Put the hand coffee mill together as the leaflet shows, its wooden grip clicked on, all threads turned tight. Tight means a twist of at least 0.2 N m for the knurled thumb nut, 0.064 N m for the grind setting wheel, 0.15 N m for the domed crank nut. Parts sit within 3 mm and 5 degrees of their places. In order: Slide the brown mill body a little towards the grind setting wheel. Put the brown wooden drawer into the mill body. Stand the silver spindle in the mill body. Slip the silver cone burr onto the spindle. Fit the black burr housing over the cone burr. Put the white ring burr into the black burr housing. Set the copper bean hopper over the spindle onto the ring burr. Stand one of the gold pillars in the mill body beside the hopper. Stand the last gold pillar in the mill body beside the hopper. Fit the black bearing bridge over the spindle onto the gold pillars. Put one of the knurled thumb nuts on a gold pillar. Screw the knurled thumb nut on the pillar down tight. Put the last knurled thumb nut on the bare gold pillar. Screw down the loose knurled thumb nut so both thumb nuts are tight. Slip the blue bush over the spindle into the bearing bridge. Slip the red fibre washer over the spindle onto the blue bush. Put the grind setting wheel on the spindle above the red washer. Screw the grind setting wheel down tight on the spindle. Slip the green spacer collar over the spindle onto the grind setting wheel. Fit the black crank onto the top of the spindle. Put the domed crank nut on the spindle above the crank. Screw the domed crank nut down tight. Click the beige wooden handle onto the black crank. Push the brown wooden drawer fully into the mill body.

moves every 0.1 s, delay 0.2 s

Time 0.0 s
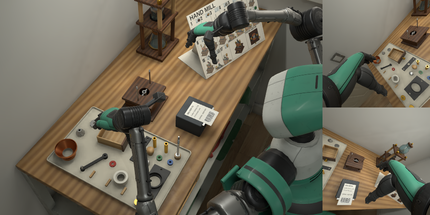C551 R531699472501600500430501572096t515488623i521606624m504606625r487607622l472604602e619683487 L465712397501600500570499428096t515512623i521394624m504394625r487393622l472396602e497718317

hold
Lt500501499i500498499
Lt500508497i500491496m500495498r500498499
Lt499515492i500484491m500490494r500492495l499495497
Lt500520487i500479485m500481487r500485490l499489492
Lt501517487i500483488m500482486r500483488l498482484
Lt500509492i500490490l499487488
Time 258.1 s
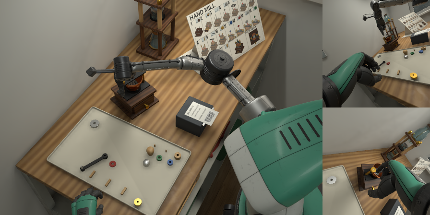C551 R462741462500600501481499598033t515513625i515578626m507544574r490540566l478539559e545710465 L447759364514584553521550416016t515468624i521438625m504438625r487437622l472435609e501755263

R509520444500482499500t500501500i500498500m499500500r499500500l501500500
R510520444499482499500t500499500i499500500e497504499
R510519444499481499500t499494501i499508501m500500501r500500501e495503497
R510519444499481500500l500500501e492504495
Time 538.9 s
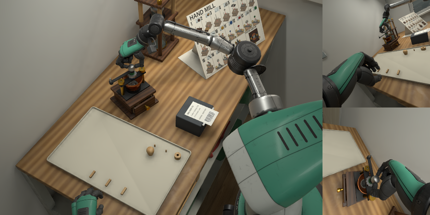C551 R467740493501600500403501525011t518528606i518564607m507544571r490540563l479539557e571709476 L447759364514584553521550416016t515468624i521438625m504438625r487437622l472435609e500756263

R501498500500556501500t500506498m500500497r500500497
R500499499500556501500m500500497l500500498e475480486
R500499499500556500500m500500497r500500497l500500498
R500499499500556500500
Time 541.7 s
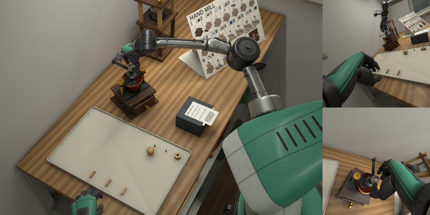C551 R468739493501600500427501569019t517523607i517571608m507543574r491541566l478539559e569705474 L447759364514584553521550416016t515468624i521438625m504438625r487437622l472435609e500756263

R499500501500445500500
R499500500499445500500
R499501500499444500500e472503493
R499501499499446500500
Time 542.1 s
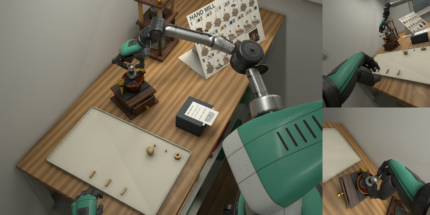C551 R467739493501600500401501488019t517523607i517571608m507543574r491541566l478539559e569710476 L447759364514584553521550416016t515468624i521438625m504438625r487437622l472435609e500756263

R499499499500453500500
R499500498500463500500t500503500i500497500
R500500498500478500500t501505500i501495500
Ri501495500
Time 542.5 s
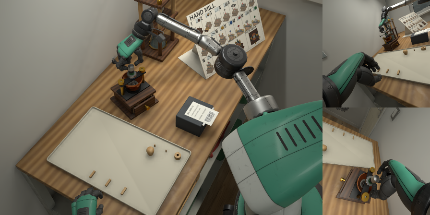C551 R467738493500600500422500437018t517524607i517570608m507543574r491541566l478539559e552710469 L447759364514584553521550416016t515468624i521438625m504438625r487437622l472435609e500756263

Rt500502500i501495500
Rt499497499i500495500
Ri500495500
Rt500501499i500499499
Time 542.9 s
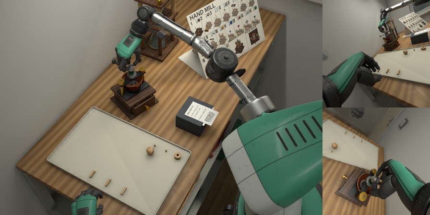C551 R467739493500600500427500431012t517526607i518564608m507543574r491541566l478539559e548710467 L447759364514584553521550416016t515468624i521438625m504438625r487437622l472435609e500756263

Rt501505499i501497498m500500497r499500498l501500499
Rt501508498i501495497r499500497l501500497
Ri501494497m500500497
R500500500500502500500t500507497i501491496m500500497r500500497l501500497
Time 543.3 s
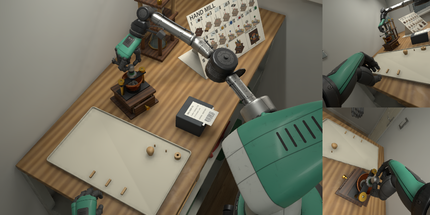C551 R467739493500600500427500431011t517527606i518563608m507543572r490541564l479539558e548710467 L447759364514584553521550416016t515468624i521438625m504438625r487437622l472435609e500756263

R500502501500513500500t501507497m500500497r500500497
R501503501500526500500m500500497l500500498e541500520
R501503502500541501500m500500497r500500497l500500498
R501502502500551501500
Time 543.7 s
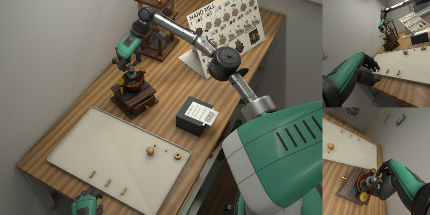C551 R467739493501600501416501445011t517528607i518564608m507544569r490540561l479539555e556710471 L447759364514583553521550416016t515468624i521438625m504438625r487437622l472435609e500756263

R501502501500555501500m500500497r500501497l500501498
R501502501500556501500e525495505
R500502501500556502500t500507497i502491496m500500497r500501498l500501498
R500501500500556502500e499485495
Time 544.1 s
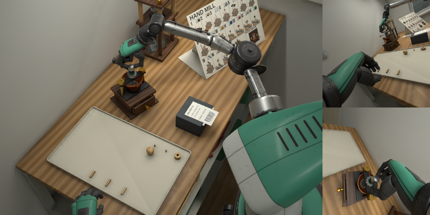C551 R468739493501600500401501515011t518528607i518564608m507544565r490541558l478540552e571709476 L447759364514584553521550416016t515468624i521438625m504438625r487437622l472435609e500756263

R501501500500556501500
R501501500500556501500t500506497m500501499r500501499l500501499e475485488
R500501499500556501500
R500501499500556500500
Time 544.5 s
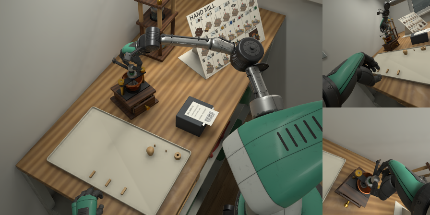C551 R468739493500600499449500586011t517528607i518564608m507544563r490542556l478541551e567704473 L447759364514584553521550416016t515468624i521438625m504438625r487437622l472435609e500756263

R500501499500556500500
R500501498500555500500
R500502498500548500500e457498469
R500502498500537500500t500505498i500493497r500501500
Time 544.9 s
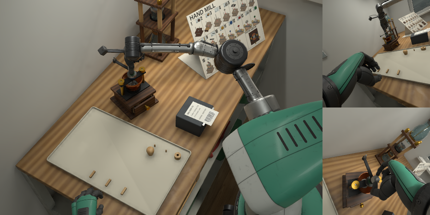C551 R468739493499600499523501597011t517528607i518564608m507545563r490542556l478542551e549700464 L447759364514584553521550416016t515468624i521438625m504438625r487437622l472435609e500756263

R501502498500522499500t500502499i500498499
Rt500499500i500501500r500499500
Rt500498500r500499500
R500501500t500497500i500502500
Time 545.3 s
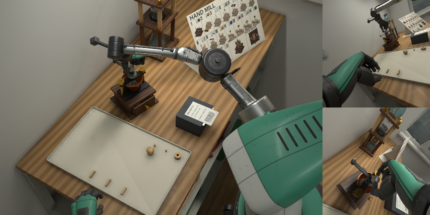C551 R468739492500600500548500588011t517529606i518565608m507545563r490542556l478542551e539701456 L447759364514584553521550416016t515468624i521438625m504438625r487437622l472435609e500756263

Rt500497500i500503500
Rt500495500i500506500m500500502r500500501l500499501
Rt500497500i499505500m500499506r500498503l500499503
Rt500499500i499502500r500499506
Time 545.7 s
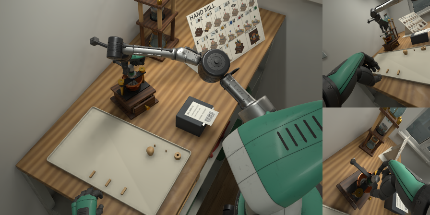C551 R468740492500600500548500588019t517523606i518570608m507544564r490542557l478541551e539701456 L447759364514584553521550416016t515468624i521438625m504438625r487437622l472435609e500756263

Rm500500506r500499504l501499506
R500499500500498500500m500500506r500500503l501500504
R500498501500487500500r500500502l500500503
R501496501500474500500r500500502l500500502
